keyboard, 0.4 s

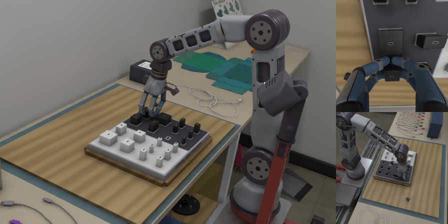R 17 718 1413, -9 99 5, -49 0 -87, 3, tips 18 -12 143, 18 7 142, -18 23 146, -18 -24 146. Base. Camera 789, 5 45 89, 99 -11 0

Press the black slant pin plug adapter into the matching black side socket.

> z31 thumb 0 -6 0 index 0 6 0 middle 0 5 1 ring 0 -4 1
